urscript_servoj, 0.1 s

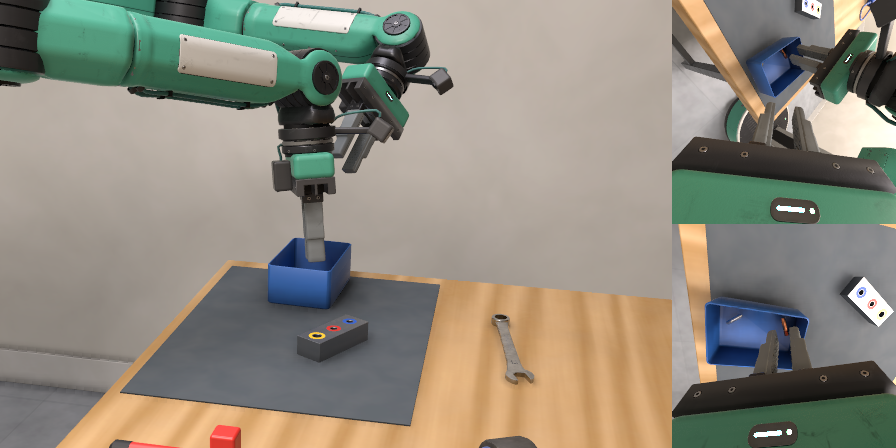R joints 86 -14 -103 41 -94 81 34, 713 123 65, 13 -13 -98, 37 -92 17, 15. L joints 78 39 -77 53 126 -92 -18, 713 276 150, -22 -70 -68, -43 -56 71, 22. Torso joints 614. Camera 989 -940 424, -22 93 -28, 97 24 3
servoj([1.4995, -0.2390, -1.7977, 0.7119, -1.6421, 1.4094, 0.5936]) # right
rq_move(220) # right
servoj([1.3588, 0.6764, -1.3408, 0.9227, 2.2031, -1.6012, -0.3131]) # left
rq_move(203) # left
set_torso([0.614])

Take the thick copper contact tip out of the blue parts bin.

servoj([1.4640, -0.2465, -1.8066, 0.6748, -1.6501, 1.3765, 0.5707]) # right
